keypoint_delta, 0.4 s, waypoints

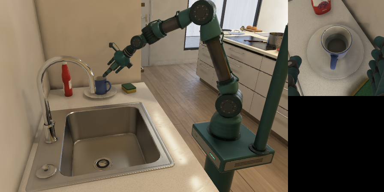R -196 418 1236, -69 71 15, 21 0 98, 121, tips 0 -71 144, 35 68 147, 12 68 147, -12 68 147, -35 68 147. Camera 1484, 0 42 91, 100 -1 0

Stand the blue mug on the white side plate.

R550450492505501496494502489t500500500i500500500m500499500r500500500l500500500
